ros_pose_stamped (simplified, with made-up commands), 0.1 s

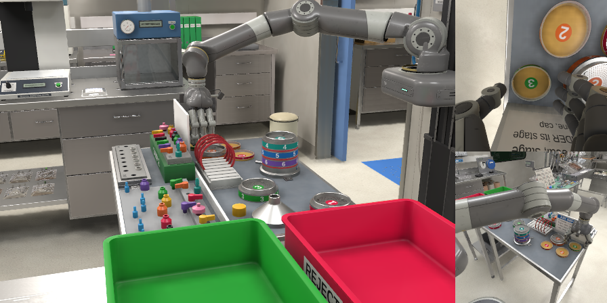R 762 -255 48, 3 3 -100, -18 98 2, 90, tips 0 -58 176, 30 56 178, 0 56 178, -30 56 178. Base. Camera 962 1497 539, -17 -94 -30, -98 18 -1
pose: {position: {x: 0.7623, y: -0.2551, z: 0.0481}, orientation: {x: -0.091, y: 0.996, z: 0.012, w: 0.016}}
gripper: {position: 0.0903}
thumb: {thumb_x: 0.0000, thumb_y: -0.0580, thumb_z: 0.1760}
index: {index_x: 0.0303, index_y: 0.0559, index_z: 0.1782}
middle: {middle_x: 0.0000, middle_y: 0.0556, middle_z: 0.1780}
ring: {ring_x: -0.0303, ring_y: 0.0556, ring_z: 0.1784}
base: {forward: 0.0000, left: 0.0000, turn_left: 0.000}

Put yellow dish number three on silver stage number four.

pose: {position: {x: 0.7628, y: -0.2536, z: 0.0384}, orientation: {x: -0.091, y: 0.996, z: 0.012, w: 0.016}}
gripper: {position: 0.0912}
thumb: {thumb_x: 0.0000, thumb_y: -0.0579, thumb_z: 0.1763}
index: {index_x: 0.0303, index_y: 0.0565, index_z: 0.1782}
middle: {middle_x: 0.0000, middle_y: 0.0565, middle_z: 0.1779}
ring: {ring_x: -0.0303, ring_y: 0.0560, ring_z: 0.1784}
